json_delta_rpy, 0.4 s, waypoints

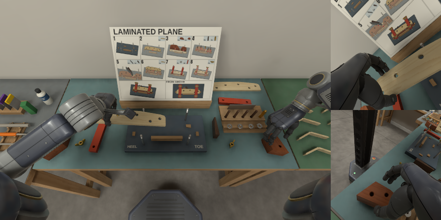R 353 -444 68, -33 -9 -94, -28 96 0, 61, tips 15 9 124, 24 85 126, 7 85 125, -10 40 66, -22 39 60. L 410 203 153, 1 14 -99, -100 -1 -2, 52, tips 15 -12 124, 23 -79 126, 6 -78 125, -10 -42 56, -22 -41 51. Base. Head 0 57. Camera 103 -1 667, 54 0 -84, 0 -100 0

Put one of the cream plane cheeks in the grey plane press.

{"right": {"position": {"x": 0.2, "y": -0.5, "z": -0.3}, "rotation": {"roll": 0.0, "pitch": 0.0, "yaw": -0.1}, "thumb": {"thumb_x": 0.1, "thumb_y": -0.3, "thumb_z": 0.0}, "index": {"index_x": 0.0, "index_y": -0.4, "index_z": 0.0}, "middle": {"middle_x": -0.5, "middle_y": 0.0, "middle_z": 0.0}, "ring": {"ring_x": -0.1, "ring_y": -0.7, "ring_z": 0.0}, "little": {"little_x": 0.2, "little_y": 0.4, "little_z": -0.2}}, "left": {"position": {"x": -6.5, "y": -113.3, "z": -25.7}, "rotation": {"roll": -0.1, "pitch": 0.6, "yaw": -0.5}, "grip": 0.38, "thumb": {"thumb_x": 2.4, "thumb_y": -32.3, "thumb_z": -7.2}, "index": {"index_x": -0.8, "index_y": 17.1, "index_z": -2.7}, "middle": {"middle_x": -0.4, "middle_y": 15.2, "middle_z": -3.4}, "ring": {"ring_x": -0.3, "ring_y": 0.6, "ring_z": 0.3}, "little": {"little_x": 0.4, "little_y": 0.0, "little_z": -0.1}}}
